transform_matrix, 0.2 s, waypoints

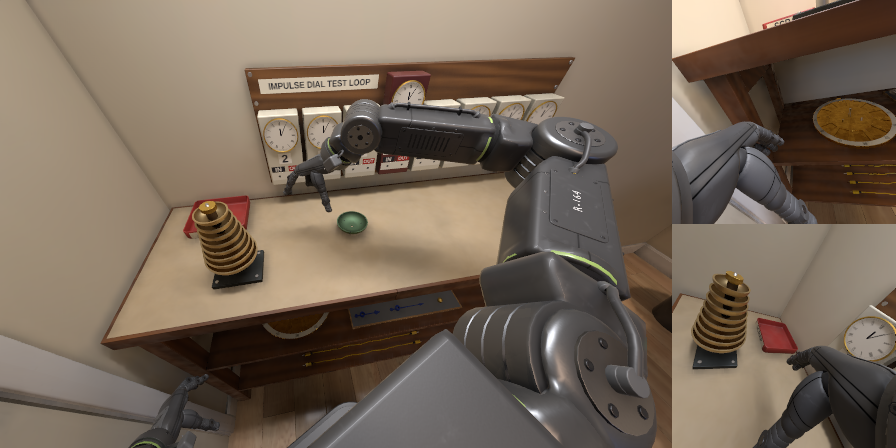R 490 -214 996, -6 18 -98, 91 42 2, 81, tips 13 -17 101, 18 97 101, 3 100 104, -8 32 49, -17 32 45. L 335 139 705, 1 -43 -90, -100 -5 1, 81, tips 13 10 103, 18 -89 104, 3 -89 105, -11 -90 102, -24 -88 86. Base. Head -33 44. Camera 120 -46 1312, 60 -39 -70, -55 -83 0
right matrix: -0.420 0.906 -0.060 0.490 0.888 0.423 0.181 -0.214 0.189 0.023 -0.982 0.996; gripper: 0.081; thumb: 0.013 -0.017 0.101; index: 0.018 0.097 0.101; middle: 0.003 0.100 0.104; ring: -0.008 0.032 0.049; little: -0.017 0.032 0.045
left matrix: 0.056 -0.998 0.010 0.335 -0.902 -0.055 -0.429 0.139 0.428 0.015 -0.903 0.705; gripper: 0.081; thumb: 0.013 0.010 0.103; index: 0.018 -0.089 0.104; middle: 0.003 -0.089 0.105; ring: -0.011 -0.090 0.102; little: -0.024 -0.088 0.086
base: 0.000 0.000 0.000
head: -0.585 0.773

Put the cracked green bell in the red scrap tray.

right matrix: -0.384 0.920 -0.075 0.485 0.892 0.390 0.229 -0.270 0.240 0.021 -0.971 0.950; middle: 0.003 0.099 0.104; ring: -0.008 0.033 0.049; little: -0.017 0.032 0.046
left matrix: 0.055 -0.998 0.011 0.336 -0.902 -0.055 -0.429 0.139 0.429 0.014 -0.903 0.705
base: 0.000 0.000 0.001
